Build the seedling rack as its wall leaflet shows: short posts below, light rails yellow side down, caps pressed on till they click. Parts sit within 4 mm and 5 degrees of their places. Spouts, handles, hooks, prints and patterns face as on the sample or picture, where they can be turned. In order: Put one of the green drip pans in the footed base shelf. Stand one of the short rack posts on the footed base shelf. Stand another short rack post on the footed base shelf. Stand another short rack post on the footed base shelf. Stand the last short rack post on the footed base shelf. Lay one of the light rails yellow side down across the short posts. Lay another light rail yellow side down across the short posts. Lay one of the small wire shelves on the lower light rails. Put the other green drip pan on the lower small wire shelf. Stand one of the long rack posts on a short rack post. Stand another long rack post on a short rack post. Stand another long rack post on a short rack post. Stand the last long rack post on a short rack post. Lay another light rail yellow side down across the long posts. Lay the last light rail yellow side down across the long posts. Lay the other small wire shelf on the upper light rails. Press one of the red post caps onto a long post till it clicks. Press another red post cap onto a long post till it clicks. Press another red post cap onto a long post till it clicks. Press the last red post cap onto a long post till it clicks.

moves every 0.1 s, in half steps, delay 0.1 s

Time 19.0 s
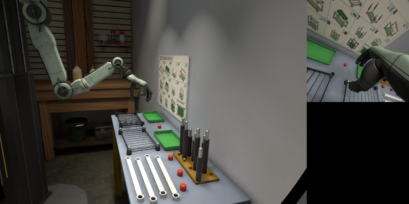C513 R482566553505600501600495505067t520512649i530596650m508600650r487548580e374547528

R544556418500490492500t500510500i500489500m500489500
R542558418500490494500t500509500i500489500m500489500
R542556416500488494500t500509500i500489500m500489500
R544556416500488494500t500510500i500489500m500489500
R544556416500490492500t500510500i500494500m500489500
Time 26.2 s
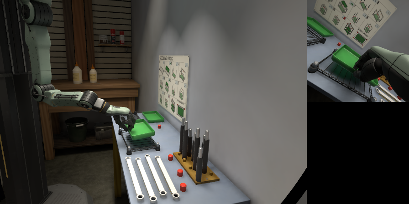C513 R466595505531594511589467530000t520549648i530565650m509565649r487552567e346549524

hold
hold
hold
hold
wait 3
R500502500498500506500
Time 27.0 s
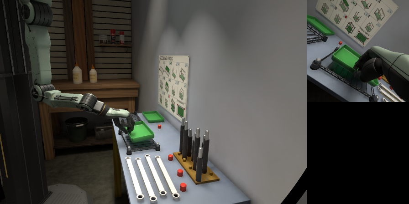C513 R466598505531594511589467531000t520549648i530565650m509565649r487552567e346549524

R500506500497500512500
R502510500495500516500
R502512500493500520500
R502514502491500522500
R502516502491500520500
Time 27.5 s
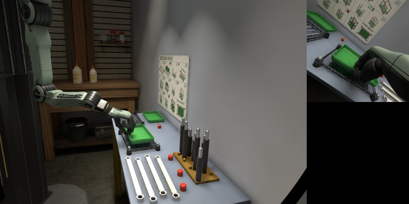C513 R465600505519598507592480532000t520549648i530565650m509565649r487552567e350550522

R502516502495500516500
R504514502497500514500
R504510502496500510500
R502510502496500508500
hold
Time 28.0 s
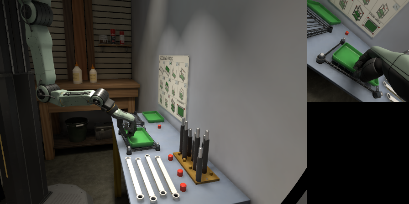C513 R466604505504600502594496533000t520549648i530565650m508565649r487552567e356549519

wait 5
Rt503520492i498490496m499491496
Rt501507498i499496499m500497499
Rt500499500i500501500m500501500
R500498500
Ri500501500
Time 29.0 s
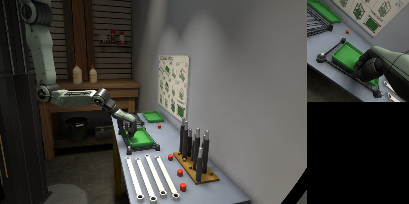C513 R466605505502600501594498533000t520547648i530565650m509565649r487552567e356549519

Rt500500499i500501500m500501500
Rt500499500i500502500m500502500
Rt500498500m500503500
Rm500501500
Ri500501500r500499502
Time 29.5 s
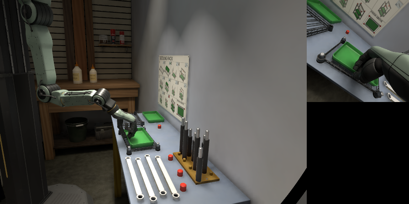C513 R466605505502600501594498533004t520545648i531568650m509568649r487552567e356549519

Rt500499500i500501500r500497507
Rt500499500i500501500m500501500r500497508
Rt500499500i500501500r500498508
R500498500t500497500i500502500m500503500r500499506
R498484500t500494500i500505500m500505501
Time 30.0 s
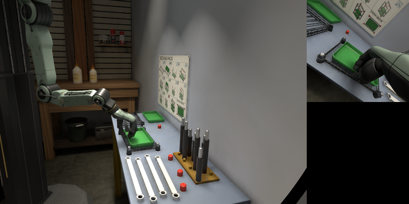C513 R466605505502600501594498533007t519543648i531569650m509569649r487549575e356549519

R500464498t500491500i500508500m500508501r500500502
R506444490500506500500i500508500m500507500r500500501
R515430477500514498500
R524428461500518498500
R532432446500520498500
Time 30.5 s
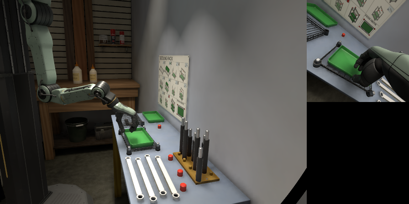C513 R467593503503600501596497528024t519534648i531578650m509578649r487548579e358549519

R541440432500522496500
R549450424500524496500
R550460418500522496500
R552468413500522496500
R554476411498522496500
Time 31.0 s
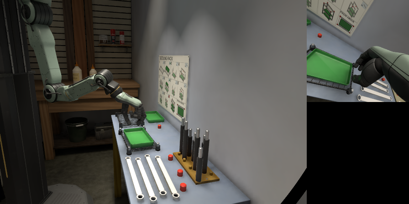C513 R478578484506600500599494508025t519534648i531579650m509578649r487548579e370547512

R554480411498522496500
R554482411498520496500
R554486409498520496500
R556488409498520496500
R556490409498520496500
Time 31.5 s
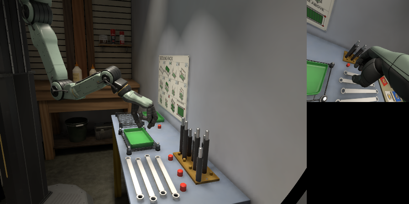C513 R493573459509600498599491488025t519534648i531579650m509578649r487548579e386541501

R556492411498520496500
R554492411498520496500
R550494418498520496500
R545494428498516496500
R534496446498512496500
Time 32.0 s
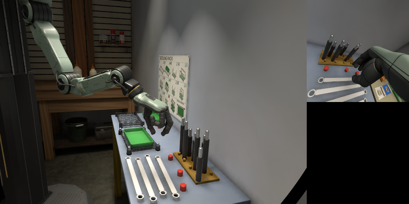C513 R508570435511599496595489470025t519534648i531579650m509578649r487548579e401530488

R522498465498508496500
R511500483498504498500
hold
hold
hold
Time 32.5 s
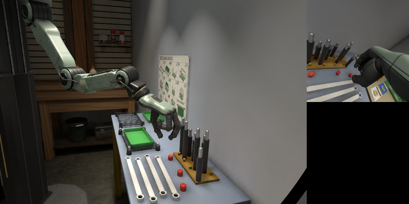C513 R514569426512599495592487464025t519534648i531579650m509578649r487548579e406525483

hold
hold
B504500500
B515500500
B529500501
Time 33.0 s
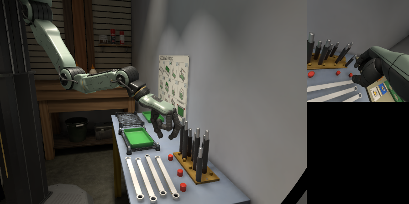C513 R514569426512599495592486464025t519534648i531579650m509578649r487548579e407525483

B539500502
B544500503
B541500503
B532500502
B518500501
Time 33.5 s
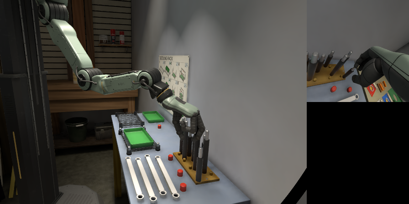C513 R537570424512599495592487464025t519534648i531579650m509578649r487548579e426525481

hold
hold
hold
hold
hold
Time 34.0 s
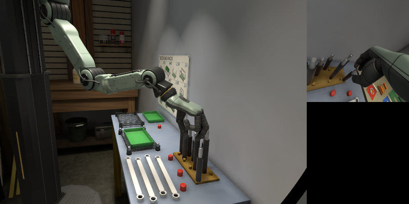C513 R538569424512599495592487464025t519534648i531579650m509578649r487548579e431525481

hold
hold
hold
hold
hold
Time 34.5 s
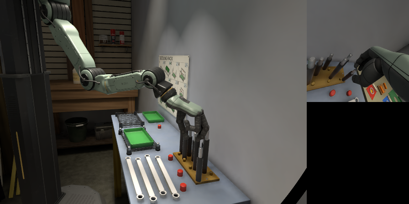C513 R538569424512599495592487464025t519534648i531579650m509578649r487548579e431525481

R514504489500502500500
R527504481500506500500
R531504479500506500500
R527504481500506498500
R515502487
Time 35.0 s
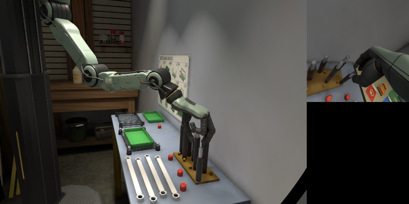C513 R544571420512599495591487460025t519534648i531579650m509578649r487548579e435520479

hold
R500498500
hold
hold
hold
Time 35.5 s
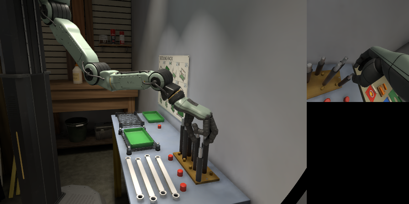C513 R545571419513599494590486459025t519534648i531579650m509578649r487548579e437518478

hold
hold
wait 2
R500512498t500502500i500497500m500498500
R502524498t500504500i500498500
R502532498t500501500i500499500m499500500
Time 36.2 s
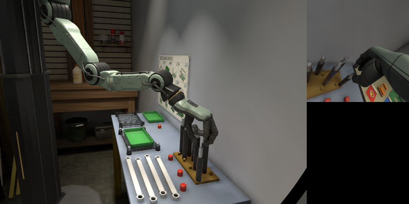C513 R545573418513599494590486459024t519535648i531578650m509577649r487548579e437518477

R502534498t500502500i500499500m499499500
R500530500t501507498i500495499m499496499r500501498
R498522500t500501500i500499500m501500500r500500501
Rt500498501m501500501r500500501
R500504500
